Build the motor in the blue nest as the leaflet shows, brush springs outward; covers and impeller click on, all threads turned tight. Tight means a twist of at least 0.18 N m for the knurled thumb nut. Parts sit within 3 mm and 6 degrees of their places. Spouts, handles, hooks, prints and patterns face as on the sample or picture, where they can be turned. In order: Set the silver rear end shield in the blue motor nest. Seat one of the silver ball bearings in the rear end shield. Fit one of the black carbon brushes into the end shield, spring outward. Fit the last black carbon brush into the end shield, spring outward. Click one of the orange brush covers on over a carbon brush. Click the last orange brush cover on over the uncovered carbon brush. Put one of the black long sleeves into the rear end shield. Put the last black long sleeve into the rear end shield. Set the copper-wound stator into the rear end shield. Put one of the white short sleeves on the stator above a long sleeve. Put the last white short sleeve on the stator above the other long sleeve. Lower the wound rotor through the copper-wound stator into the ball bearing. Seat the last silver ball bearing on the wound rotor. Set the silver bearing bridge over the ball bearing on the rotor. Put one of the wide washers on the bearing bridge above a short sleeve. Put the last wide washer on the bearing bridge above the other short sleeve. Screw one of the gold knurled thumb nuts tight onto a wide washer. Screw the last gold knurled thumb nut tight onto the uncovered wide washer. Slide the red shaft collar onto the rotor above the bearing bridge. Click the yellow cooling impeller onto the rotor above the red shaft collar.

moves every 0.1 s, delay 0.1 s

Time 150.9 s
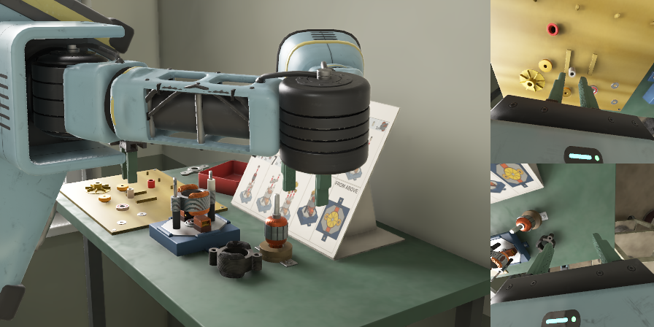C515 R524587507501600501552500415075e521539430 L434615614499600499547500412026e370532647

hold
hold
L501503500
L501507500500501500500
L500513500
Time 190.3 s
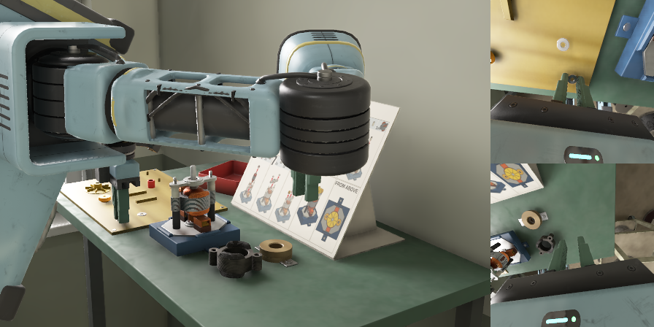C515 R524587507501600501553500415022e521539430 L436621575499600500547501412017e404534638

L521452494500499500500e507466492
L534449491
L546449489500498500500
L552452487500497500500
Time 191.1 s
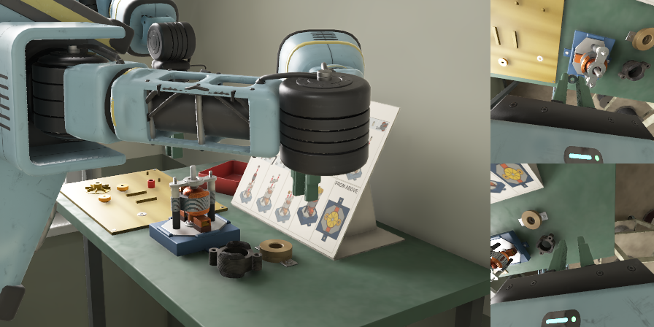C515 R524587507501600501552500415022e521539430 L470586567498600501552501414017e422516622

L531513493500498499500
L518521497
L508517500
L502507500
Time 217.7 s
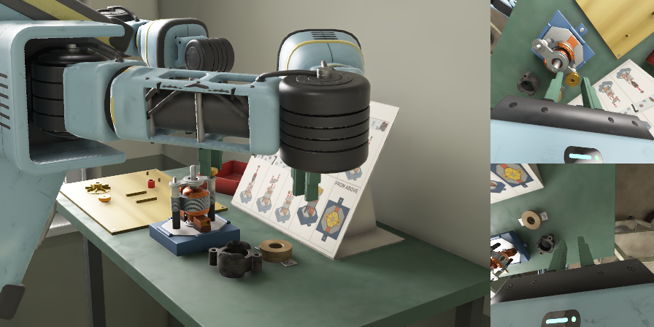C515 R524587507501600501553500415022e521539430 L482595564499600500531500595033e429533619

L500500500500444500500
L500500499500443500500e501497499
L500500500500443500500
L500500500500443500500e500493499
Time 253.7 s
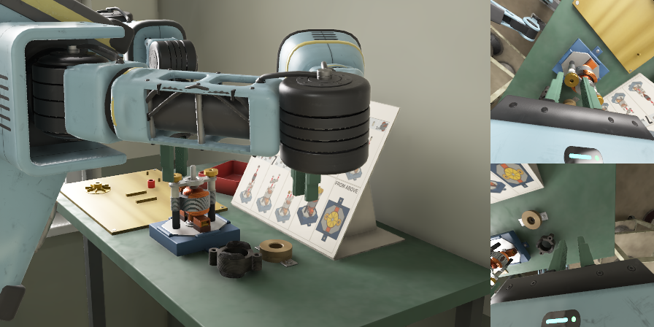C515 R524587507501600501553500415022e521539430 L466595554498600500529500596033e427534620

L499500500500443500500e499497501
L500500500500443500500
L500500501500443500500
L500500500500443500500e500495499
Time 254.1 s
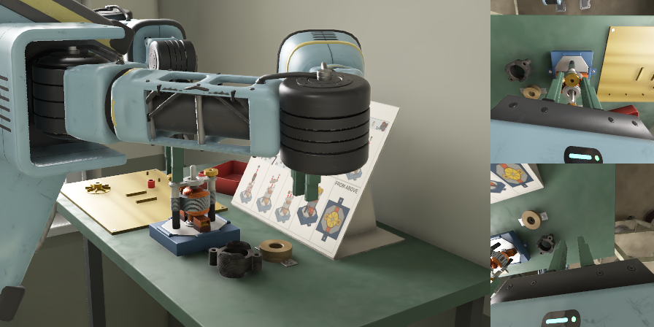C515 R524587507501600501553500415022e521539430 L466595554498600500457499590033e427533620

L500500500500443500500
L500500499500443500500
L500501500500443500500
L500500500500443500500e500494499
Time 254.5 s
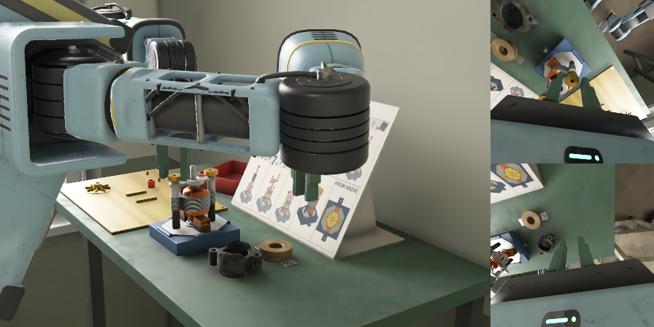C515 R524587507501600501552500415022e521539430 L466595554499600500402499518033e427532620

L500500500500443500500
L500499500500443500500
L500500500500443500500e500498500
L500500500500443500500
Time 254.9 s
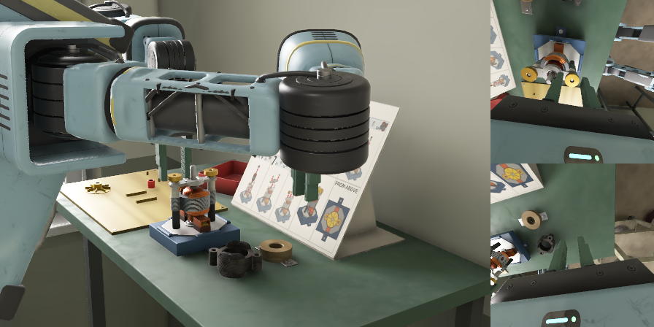C515 R524587507501600501552500415022e521539430 L466595554500600500421500438033e427530620

L500500500500443500500e501495498
L500500500499443500500
L500500500499443500500e500496499
L500500500500443500500
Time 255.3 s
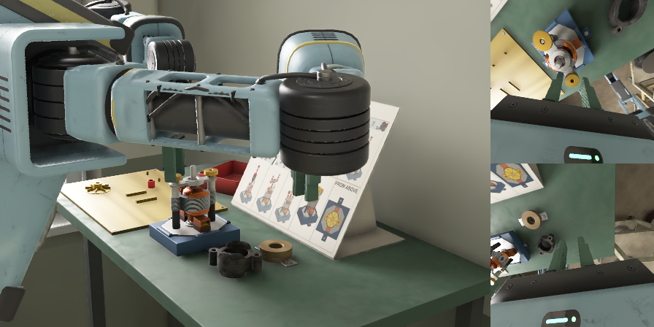C515 R524587507501600501553500415022e521539430 L466595554500600500493500400033e427529620

L500500500500443500500e500494499
L500500500500443500500
L500500500500443500500
L500500500500443500500e500494499
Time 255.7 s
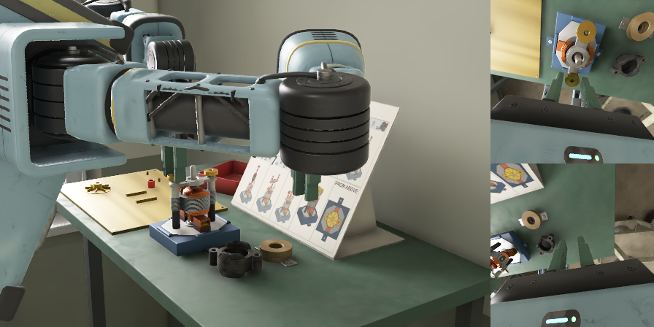C515 R524587507501600501553500415022e521539430 L466595554500600501562501422033e427527620

L500500500500443500500
L500500500500443500500
L500500500500447500500e500494499
L500500500500466500500
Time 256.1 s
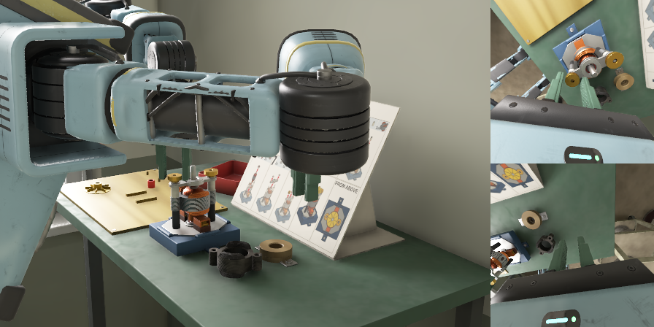C515 R524587507501600501552500415022e521539430 L466595554499600502600501503033e428525619

hold
L500500500500498500500
hold
L500500500500502500481
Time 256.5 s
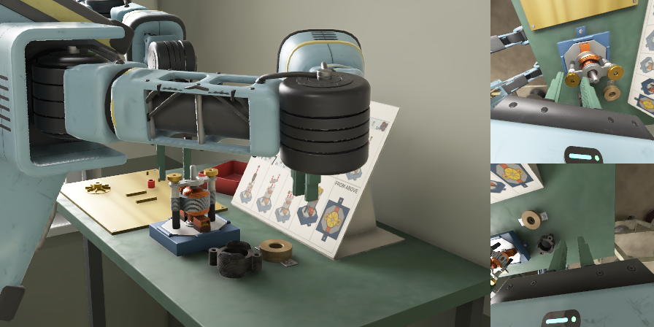C515 R524587507501600501553500415022e521539430 L466595554499600502599501514033e428524618

L500500500500512500500
L500500500500524500500
L500500500499539500500
L500500500499551500500e499504502
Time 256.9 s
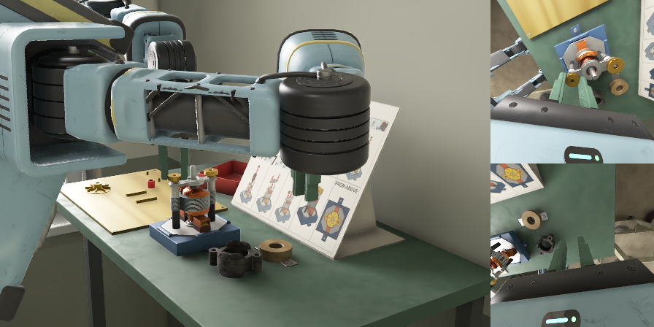C515 R524587507501600501553500415022e521539430 L466595554499600501598501480025e427526619

L500500500500556500500
L500500500500557500500
L500500500500557500500e499503502
L500500500500557500500
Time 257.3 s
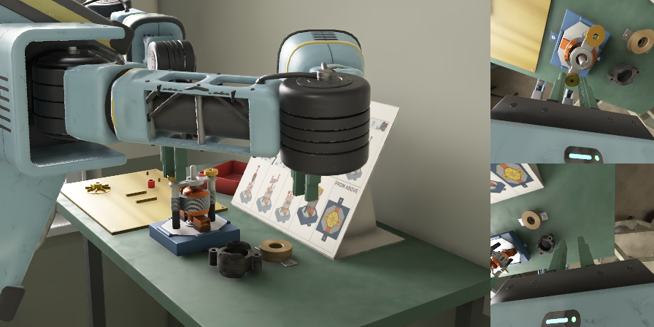C515 R524587507501600501553500415022e521539430 L466595554500600501551501414025e427527620

L500500500500557500500
L500500500500557500500
L500500500500557500500e499503502
L500500500500557500500
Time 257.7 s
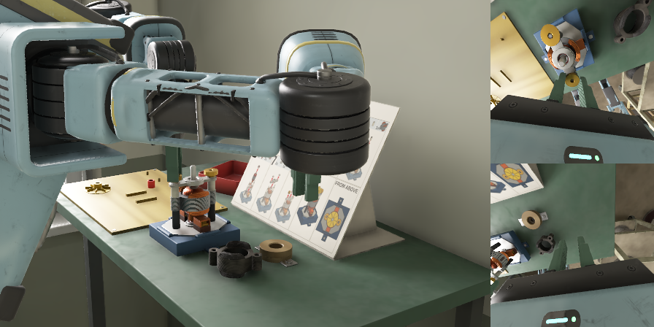C515 R524587507501600501553500415022e521539430 L466595554500600500470500405025e427529620

L500500500500558500500
L500500500500558500500e501503499
L500500500500557500500
L500500500500557500500
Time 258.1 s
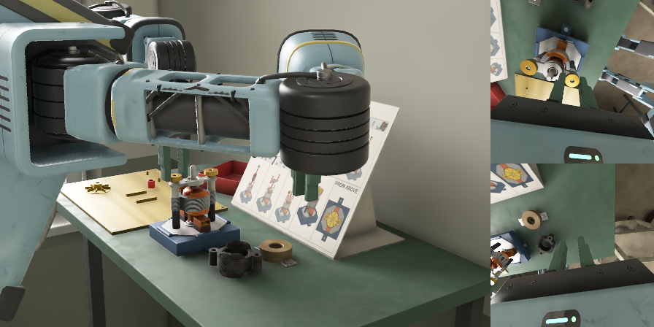C515 R524587507501600501553500415022e521539430 L466595554499600500409499459025e427531620

L500500500500557500500e500502500
L500500500500557500500
L500500500500557500500
L500500500500557500500e501501499
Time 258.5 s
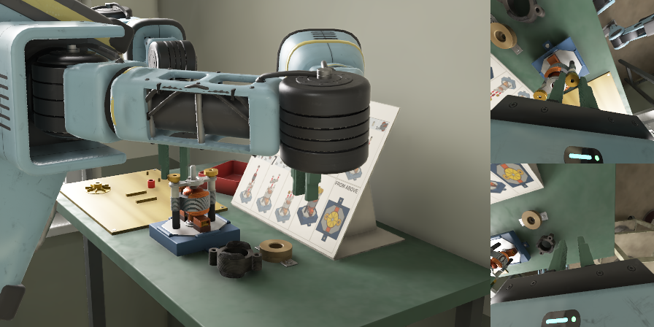C515 R524587507501600501552500415022e521539430 L466595554499600500409499541025e427533620

L500500500500557500500
L500500500500557500500
L500500500500557500500
L500500500500557500500e501502499
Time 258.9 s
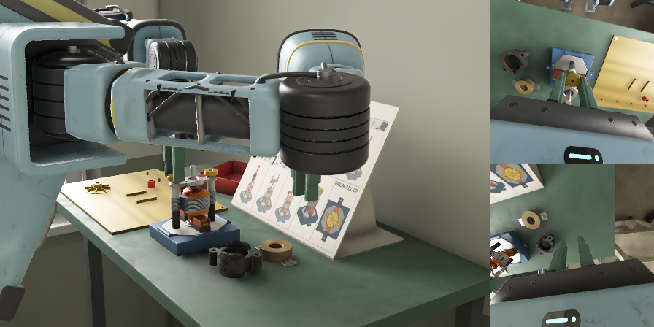C515 R524587507501600501553500415022e521539430 L466595554498600500470499595025e427534620

L500500500500557500500
L500500501500558500500
L500500501500558500500e500501500
L500500500500553500500
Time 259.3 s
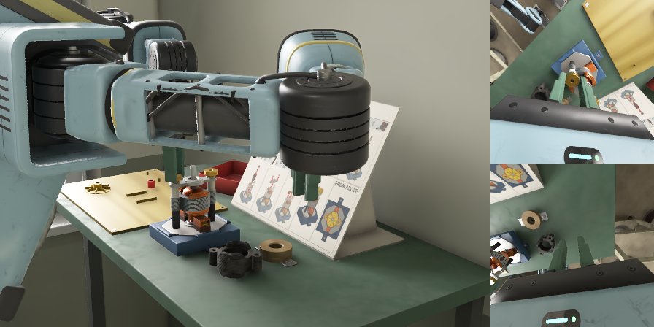C515 R524587507501600501553500415022e521539430 L466595554499600501551500586025e428535620

L500500500500533500500
L500500500500513500500
hold
hold
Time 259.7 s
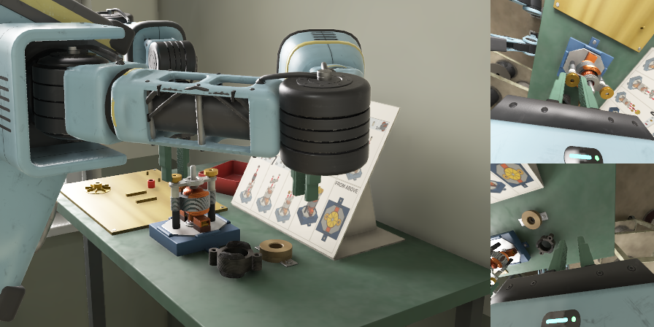C515 R524587507501600501553500415022e521539430 L466595554499600501575500567025e428535620

L500500501500488500510
L500500501500474500508e500495499
L500500500500460500500
L500500499500449500500
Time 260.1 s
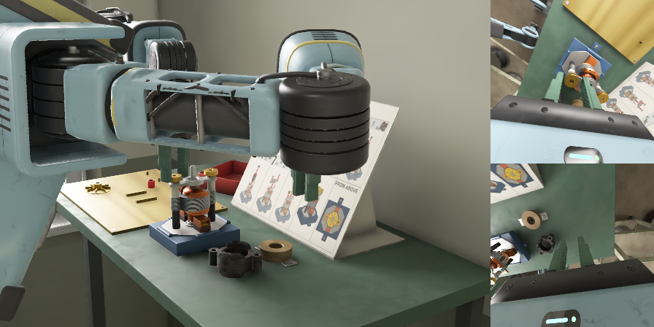C515 R524587507501600501552500415022e521539430 L466595554499600501555500583033e428534620

L499501499500444500500
L500500500500443500500e500498500
L500500500500443500500
L500500500500443500500e499496501
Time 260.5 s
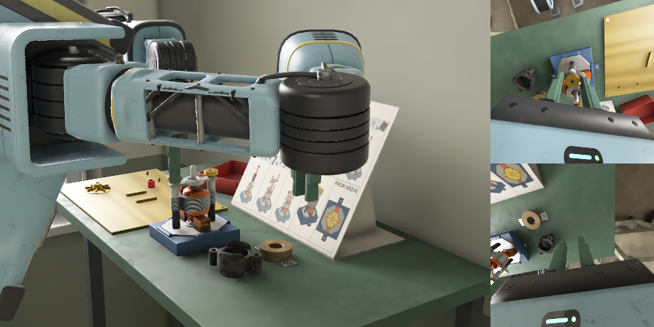C515 R524587507501600501553500415022e521539430 L466595554498600500467499594033e427534620

L500500500500443500500
L500500500500443500500
L500500500500443500500e500495499
L500500500500443500500
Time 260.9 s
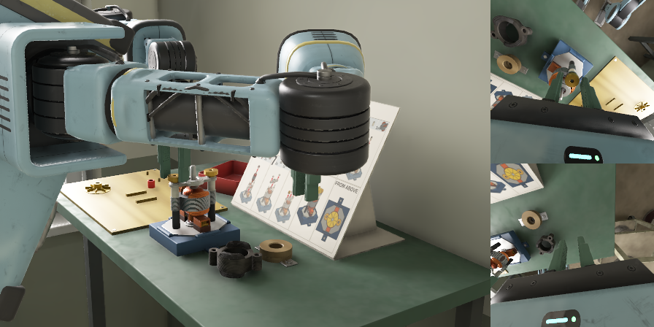C515 R524587507501600501553500415022e521539430 L466595554499600500408499538033e427532620

L501499500500443500500
L500500500500443500500e500498500
L500500500500443500500
L500500500500443500500e501495498
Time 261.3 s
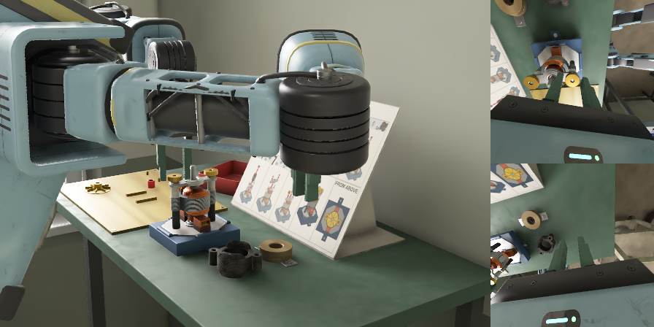C515 R524587507501600501553500415022e521539430 L466595554500600500406500466033e427531620

L500500500500443500500
L500500500499443500500
L500500500499443500500e500496499
L500500500500443500500
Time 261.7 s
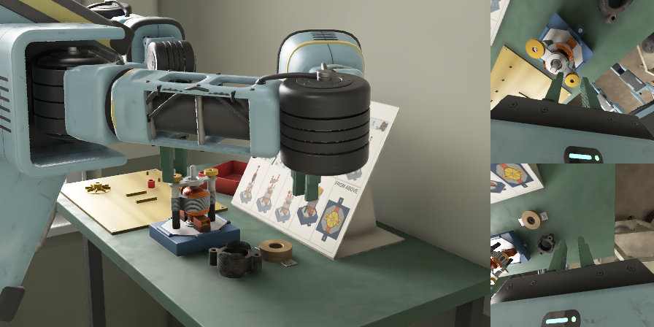C515 R524587507501600501553500415022e521539430 L466595554500600500462500407033e427530620

L500500500500443500500
L500500500500443500500e500494499
L500500500500443500500
L500500500500443500500
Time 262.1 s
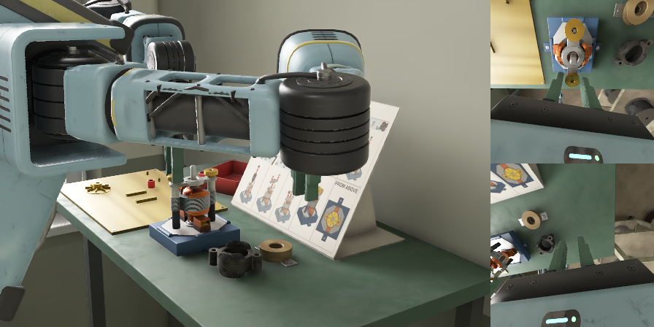C515 R524587507501600501552500415022e521539430 L466595554500600501553501415033e427527619

L500500500499442500500e500496499
L500500500499442500500
L500499500500443500500
L500500500500447500500e501493497
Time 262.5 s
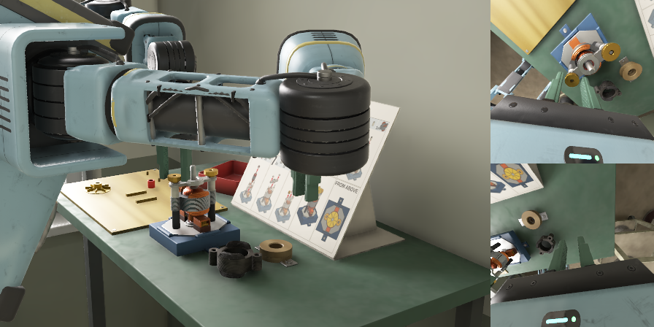C515 R524587507501600501552500415022e521539430 L466595554499600501599501484033e427526619

L500500500500466500500
hold
hold
hold
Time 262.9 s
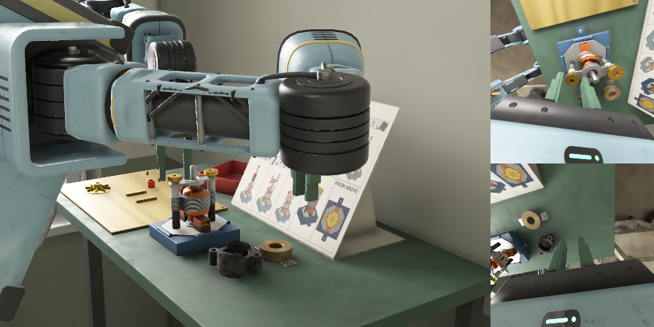C515 R524587507501600501553500415022e521539430 L466595554499600501599501514033e428524619

L500500500500512500481
L500500500500526500500
L500500500500541500500
L500500500500552500500
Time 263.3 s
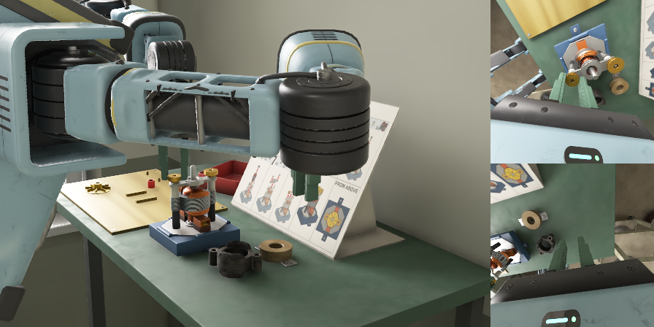C515 R524587507501600501553500415022e521539430 L466595554499600501598501479025e427526619

L500500500500558500500e499503502
L500500500500559500500
L500500500500559500500
L500500500500559500500e500505501
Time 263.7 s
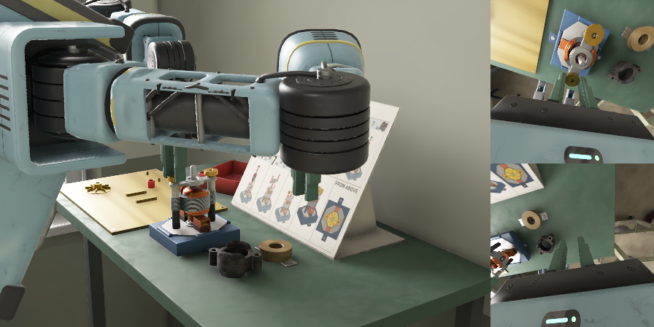C515 R524587507501600501553500415022e521539430 L466595554500600501548501412025e427528620

L500500500500559500500
L500500500500558500500e499503502
L500500500500558500500
L500500500500559500500
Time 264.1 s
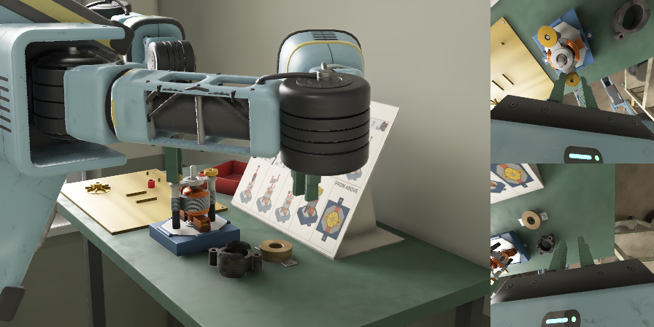C515 R524587507501600501553500415022e521539430 L466595554500600500475500403025e427529620

L500500500500559500500e500502500
L500500500500559500500
L500500500500559500500
L500500500500559500500
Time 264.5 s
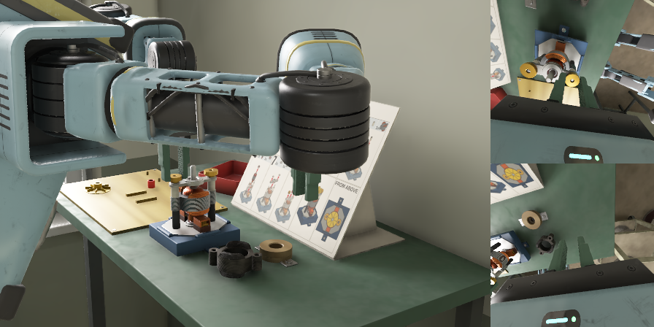C515 R524587507501600501552500415022e521539430 L466595554499600500406499467025e427532620

L500500500500559500500e501501499
L500500500500559500500
L500500500500559500500
L500500500500559500500e501503499
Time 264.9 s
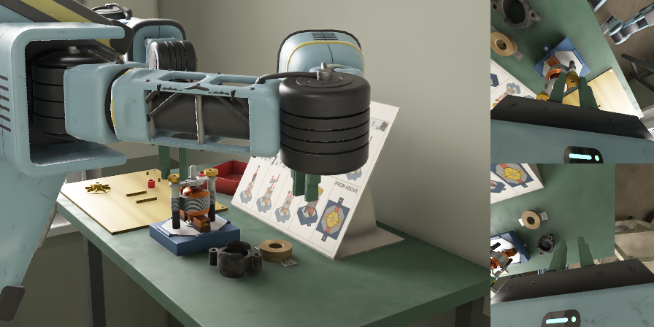C515 R524587507501600501553500415022e521539430 L466595554499600500414499551025e427533620

L500500500500559500500
L500500500500559500500
L500500500500559500500e500500500
L499500500500555500500
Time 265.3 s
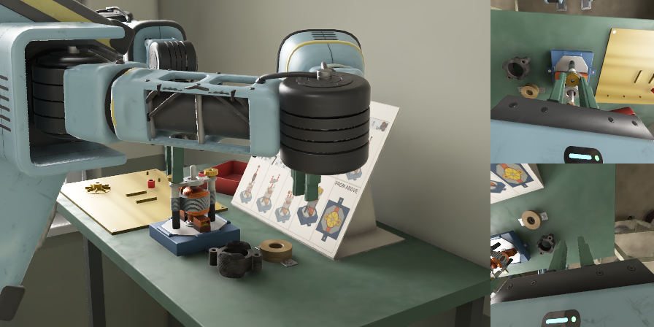C515 R524587507501600501553500415022e521539430 L466595554498600501483499599025e428534620

L499500500500535500500
hold
hold
hold
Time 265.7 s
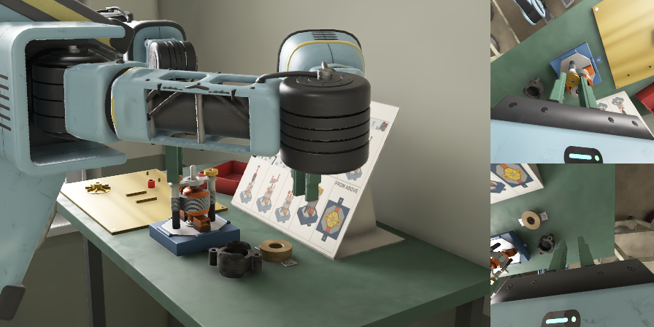C515 R524587507501600501552500415022e521539430 L466595554499600501514499599025e428534620

L500500500500488500510
L500500500500474500508
L500500500500459500500e500497500
L500500500500448500500
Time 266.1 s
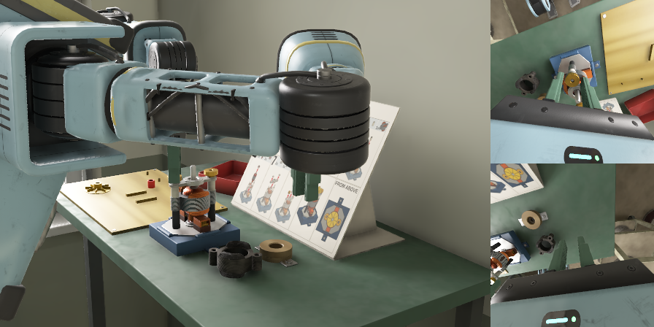C515 R524587507501600501553500415022e521539430 L466595554498600501489499599033e428534620

L500500500500442500500
L500500500500441500500e499497501
L500500500500441500500
L500500500500441500500e500494499
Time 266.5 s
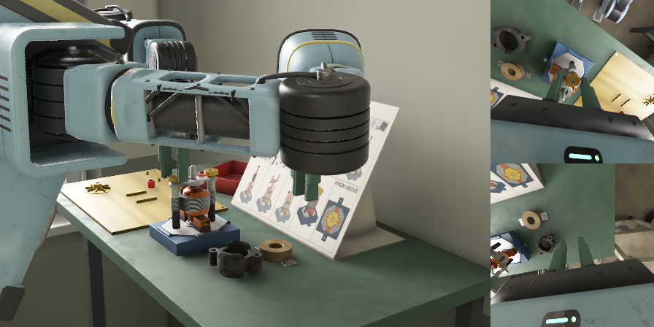C515 R524587507501600501553500415022e521539430 L466595554499600500412499548033e427533620

L500500500500441500500
L500500500500441500500
L500500500500441500500e500499500
L500500500500441500500
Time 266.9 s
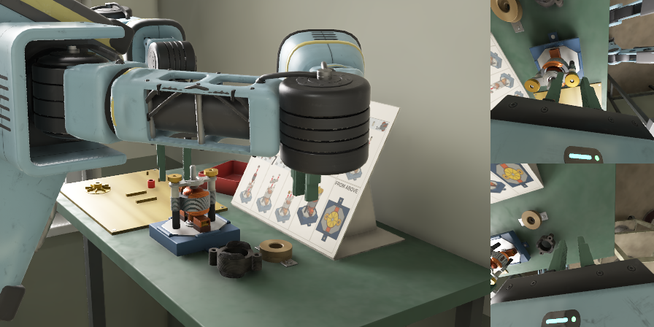C515 R524587507501600501553500415022e521539430 L466595554499600500403499474033e427532620

L500500500500442500500e500494499
L500500500500442500500
L500500500499441500500
L500500500499441500500e500495499
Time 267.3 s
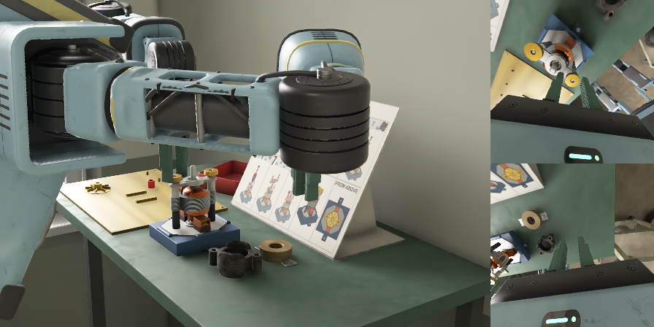C515 R524587507501600501552500415022e521539430 L466595554500600500467500406033e427530620

L500500500500441500500
L500500500500441500500
L500500500500441500500e501496498
L500500500500441500500
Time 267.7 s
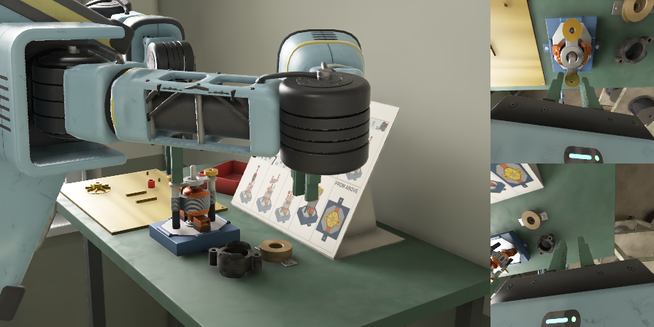C515 R524587507501600501553500415022e521539430 L466595554500600501551501414033e427528620

L500500500500442500500
L500500500500441500500e500494499
L500500500500441500500
L500499500500445500500
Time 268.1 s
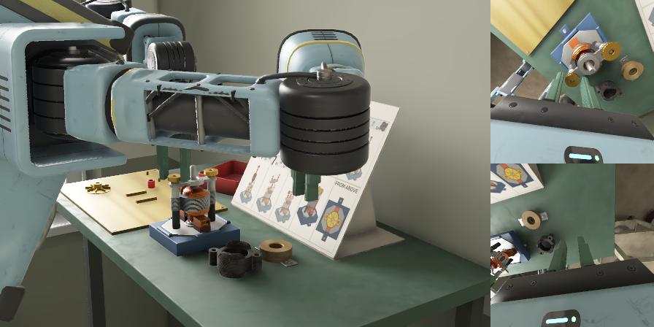C515 R524587507501600501553500415022e521539430 L466595554499600502598501483033e428526619

L500500500500465500500
hold
hold
hold
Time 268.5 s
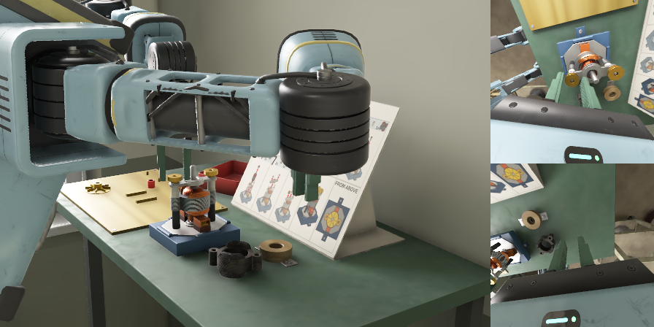C515 R524587507501600501553500415022e521539430 L466595554499600502599501514033e428526619

L500500500500511500482e499498501
L500500500500524500500
L500500500500539500500
L500500500499549500500e499505502
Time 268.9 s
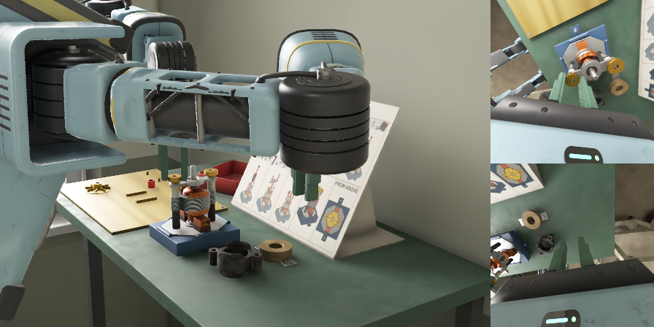C515 R524587507501600501552500415022e521539430 L466595554499600502599501490025e428526619

L500500500500554500500
L500500500500555500500
L500500500500555500500e499503502
L500500500500555500500
